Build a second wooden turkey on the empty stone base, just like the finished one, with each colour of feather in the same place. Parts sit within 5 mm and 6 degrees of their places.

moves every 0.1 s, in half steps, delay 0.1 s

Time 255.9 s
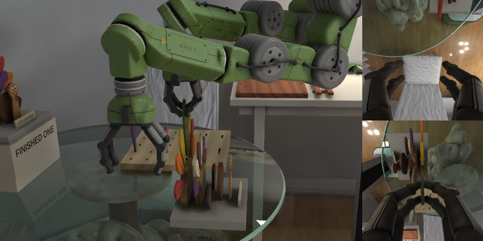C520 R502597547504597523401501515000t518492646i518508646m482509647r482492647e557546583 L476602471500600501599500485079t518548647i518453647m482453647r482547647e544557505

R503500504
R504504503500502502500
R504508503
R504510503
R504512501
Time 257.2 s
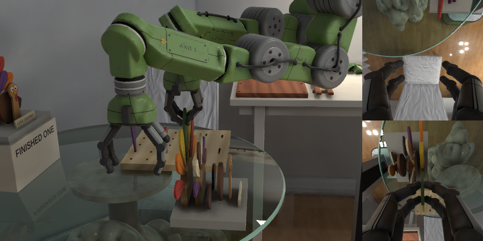C520 R502603547504597523401500516000t518492646i518508646m482509647r482492647e557551584 L476602471500600500599500485079t518548647i518453647m482453647r482547647e544557505

R503510504e498516500 Le498498498
R503508504
R504510501
R502506502
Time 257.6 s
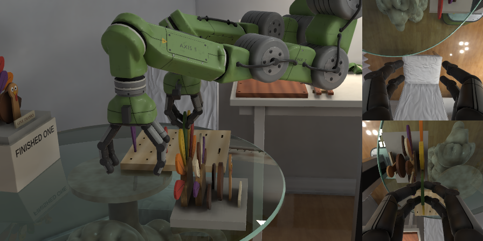C520 R502606547504597523401500516000t518492646i518508646m482509647r482492647e557554584 L476602471500600500599500485079t518548647i518453647m482453647r482547647e544557505

hold
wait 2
Rt500506497i500490496m500489495r500511495
R504498501t500499500i500499500m500499500r500501500
Ri500501500m500501500r500499500
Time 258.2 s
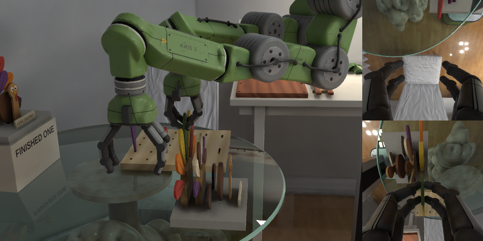C520 R502607547504597523401500516000t518492646i518508646m482509647r482492647e557554584 L476602471500600500599500485079t518548647i518453647m482453647r482547647e544557505

Rt500499500i500502500m500501500r500499500
Rt500499500i500502500m500502500r500498500
Rt500498500i500502500m500502500r500498500
Rt500492500i500508500m500508500r500491500
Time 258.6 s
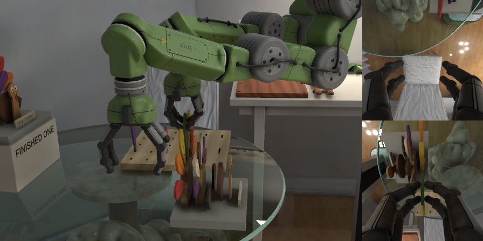C520 R502607547504597523401500516005t518489647i518511647m482511647r482490647e557554584 L476602471500600500599500485079t518548647i518453647m482453647r482547647e544557505

R502496502t500487500i500513500m500513500r500486500
R502482502t500483500i500517500m500517500r500483500
R503464504t500482500i500518500m500518500r500482500
R502448502498500500500t500482500i500519500m500518500r500482500
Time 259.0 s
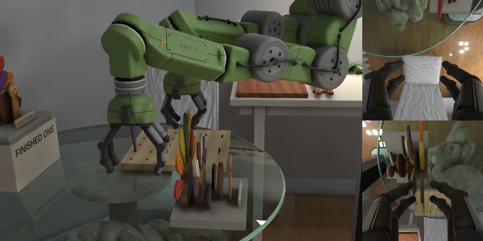C520 R502606547504597523401500516031t518476647i518523647m482523647r482477647e557553584 L476602471500600500599500485079t518548647i518453647m482453647r482547647e544557505

R503444504t500483500i500519500m500518499r500482499
R500450512496500501500t500488500m500514499r500486499
R493460525492500501500
R482468547484500502500m500504500
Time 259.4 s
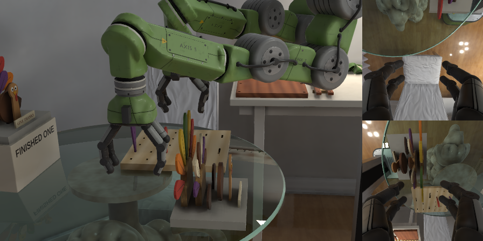C520 R501594548503598521401500516076t518454647i518546647m482545646r482455647e557545585 L476602471500600501599500485079t518548647i518453647m482453647r482547647e544557505

R472470564478500503500
R471476570476500503500
R474480566478500503500
R480486551486500502500
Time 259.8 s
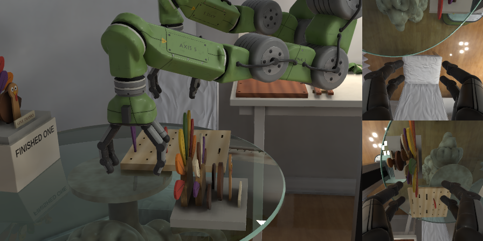C520 R495589560501600505401500516078t518452647i518547647m482548647r482452647e558546596 L476602471500600500599500485079t518548647i518453647m482453647r482547647e544557505

R486490534492500501500
R494494517
hold
hold
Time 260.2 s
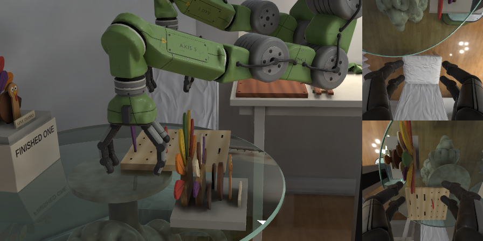C520 R492587566500600499401501515078t518452647i518547647m482548647r482452647e557547601 L476602471500600500599500485079t518548647i518453647m482453647r482547647e544557505

hold
hold
hold
hold
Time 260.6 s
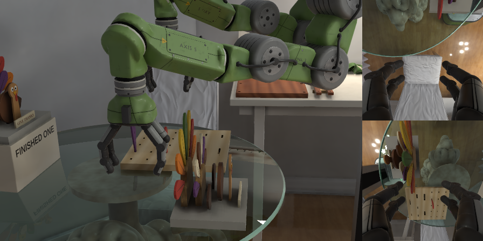C520 R492587566500600500401500515078t518452647i518547647m482548647r482452647e557547601 L476602471500600500599500485079t518548647i518453647m482453647r482547647e544557505

Re496514499
hold
hold
hold
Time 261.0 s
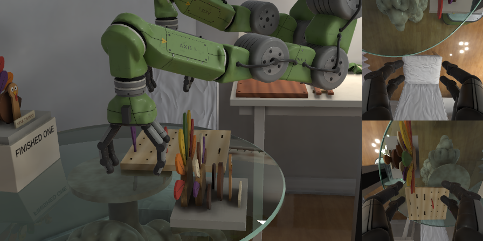C520 R492587566500600500401500515078t518452647i518547647m482548647r482452647e557548601 L476602471500600500599500485079t518548647i518453647m482453647r482547647e544557505

hold
hold
hold
hold
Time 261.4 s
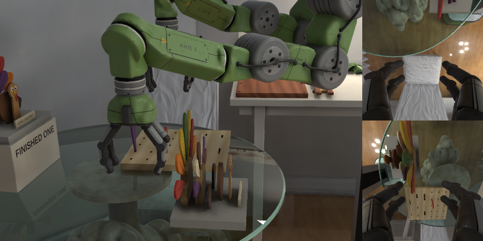C520 R492587566500600500401500515078t518452647i518547647m482548647r482452647e557548601 L476602471500600500599500485079t518548647i518453647m482453647r482547647e544557505

hold
hold
